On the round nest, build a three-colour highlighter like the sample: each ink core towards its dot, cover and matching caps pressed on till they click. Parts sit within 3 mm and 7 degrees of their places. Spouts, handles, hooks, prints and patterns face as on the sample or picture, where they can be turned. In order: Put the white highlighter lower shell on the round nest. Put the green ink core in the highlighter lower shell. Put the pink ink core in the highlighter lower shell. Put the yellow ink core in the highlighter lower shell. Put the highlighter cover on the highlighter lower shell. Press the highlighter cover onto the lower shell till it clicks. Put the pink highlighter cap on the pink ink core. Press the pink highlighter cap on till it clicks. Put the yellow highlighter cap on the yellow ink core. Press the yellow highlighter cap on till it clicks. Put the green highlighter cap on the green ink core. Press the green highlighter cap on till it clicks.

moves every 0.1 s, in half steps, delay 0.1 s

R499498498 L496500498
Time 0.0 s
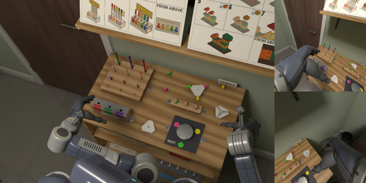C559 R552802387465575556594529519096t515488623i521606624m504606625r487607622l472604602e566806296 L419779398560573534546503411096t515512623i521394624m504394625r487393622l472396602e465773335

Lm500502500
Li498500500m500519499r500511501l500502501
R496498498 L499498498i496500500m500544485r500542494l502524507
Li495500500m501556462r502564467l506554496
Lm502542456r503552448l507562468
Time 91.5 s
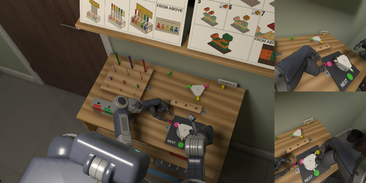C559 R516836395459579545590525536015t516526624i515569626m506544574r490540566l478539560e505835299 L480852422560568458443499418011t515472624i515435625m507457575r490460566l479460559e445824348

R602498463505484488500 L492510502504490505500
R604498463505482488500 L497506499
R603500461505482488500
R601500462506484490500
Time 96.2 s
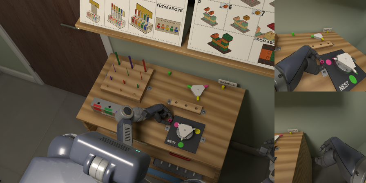C559 R578835374460582541572500569014t516526624i515568626m506543574r490540566l478539560e526831293 L485858419561572466451500413002t515465624i516441625m507456567r490459560l478459554e443826338

R454506547500472500500 L501478497519504522500e502498486
R446508558500468500500 L503478496524504526500
R442506559500466500500 L505476496527506527500
R439506561500464500500 L503478496527506527500
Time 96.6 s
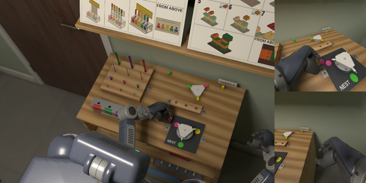C559 R568836385452582531556501583014t516526624i515568626m506543574r490540566l478539560e531830294 L485854419547585475448504415002t515465624i516441625m507456567r490459559l478459553e443825335

R439506561502464499500e540482523 L503478496525506528500
R440508560502466499500e542480526 L505478496525506528500
R441508562501466502500 L506478495525506528500
R439506563501466502500 L505480493525506528500
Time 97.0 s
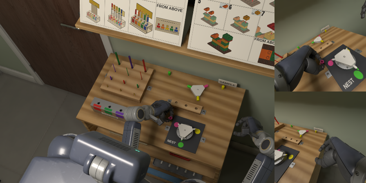C559 R555838398446582518531501595014t516526624i515568626m506543574r490540566l478539560e539826300 L485849419527596491443509419002t515465624i516441625m507456567r490459559l478459553e441826331

R439506561502466499500 L506480495524506526500
R439506561502466499500 L506482495524506526500e499496485
R439506561500466500500 L508482494527506527500
R440506560500464500500 L514488491527506527500
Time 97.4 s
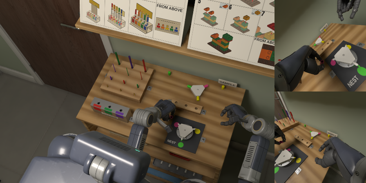C559 R542840411442582503505501600014t516526624i515568626m506543574r490540566l478539560e547821311 L486846418506599509437511423002t515465624i516441625m507456567r490459559l478459553e440826328

R440508560502464499500 L514498489525506528500
R439508561502466499500 L513506489525506528500
R440508560500468500500 L511512490525506528500
R446504553500472500500 L509518491525506528500
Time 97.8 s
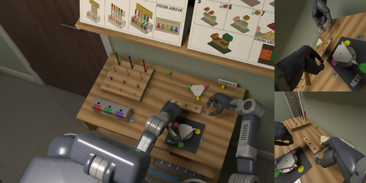C559 R529842424444582487478501598014t516526624i515568626m506543574r490540566l478539560e550813328 L489845417486595528431511428002t515465624i516441625m507456567r490459559l478459553e437826326

R454502542503476501500 L507520492525504528500
R469502528503484501500 L506518490525504528500
R481500516502490499500e495478531 L506518490525506528500e475514512
R490500507 L505518491523506524500e471518523
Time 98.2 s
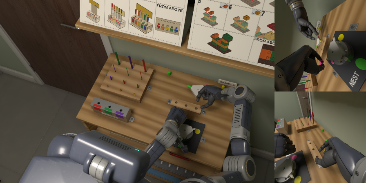C559 R521843432446581478463500593014t516526624i515568626m506543574r490540566l478539560e547806343 L491849416468583546426509433002t515465624i516441625m507456567r490459559l478459553e432828325

L502516495519504520500e477514522
L502510495513502514500
L500506496509502509500
hold
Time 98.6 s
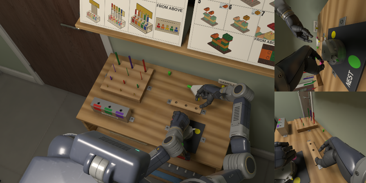C559 R521843433447582478461500592014t516526624i515568626m506543574r490540566l478539560e548804345 L491852416459571557423507436002t515465624i516441625m507456566r490459559l478459553e427831329

R498498496 L497500499
hold
hold
hold
hold
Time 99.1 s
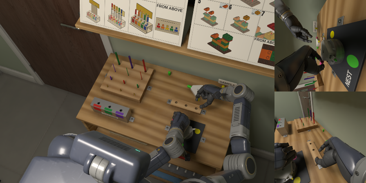C559 R521843433447582478462500592014t516526624i515568626m506543574r490540566l478539560e548804345 L491852415459571558423507437002t515465624i516441625m507456566r490459559l478459553e427831329

L502500495497498499500
L506500490496498495500
L507500488
L508500485
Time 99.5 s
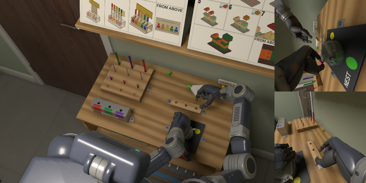C559 R521843433447582478462500592014t516526624i515568626m506543574r490540566l478539560e548804345 L492852414460572556424507436002t515465624i516441625m507456567r490459559l478459553e428831329

L508498485
L507498488
L505500491
L503500492
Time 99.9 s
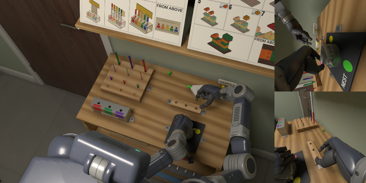C559 R521843433447582478462500592014t516526624i515568626m506543574r490540566l478539560e548804345 L494852412460572556424507436002t515465624i516441625m507456566r490459559l478459553e429830328

hold
hold
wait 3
L496498500
hold
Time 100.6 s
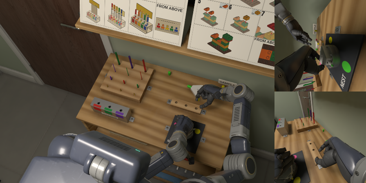C559 R521843433447582478462500592014t516526624i515568626m506543574r490540566l478539560e548804345 L495852411460572556424507436002t515465624i516441625m507456567r490459559l478459553e429830328

hold
hold
Lt500497500i500502500
Lt499500500i500501500
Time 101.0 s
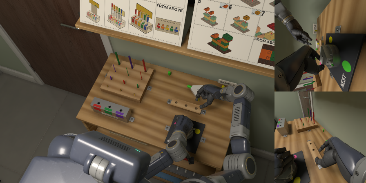C559 R521843433447582478462500592014t516526624i515568626m506543574r490540566l478539560e548804345 L495852411460572556424507436002t515465624i516441625m507456567r490459559l478459553e429830328

Lt500502500i500499500
Lt500503500i500497500
Lt501503500
Li500497500
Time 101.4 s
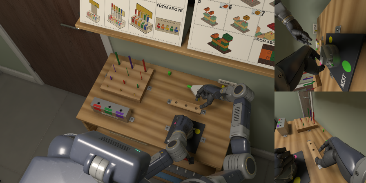C559 R521843433447582478462500592014t516526624i515568626m506543574r490540566l478539560e548804345 L495852411460572556424507436005t515468624i516439625m507456566r490459559l478459553e429830328

Lt500502500i499498500m500500502r500500502l500500502
Lt500502500i499498500m500499504r500500503
Li499498500r500500504l501502503
Lm499499504r500499503l501502503
Lt500501500i500499500r500500502l501501503
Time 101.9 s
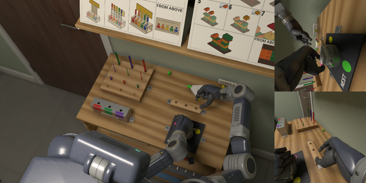C559 R521843433447582478462500592014t516526624i515568626m506543574r490540566l478539560e548804345 L495852411460572556424507436010t515471624i515436625m507456570r490459562l478460556e429830328

Lr500500502
Lm500500502l500500502
hold
Lr500501501
R496498497498502501500 L498490501m500501501
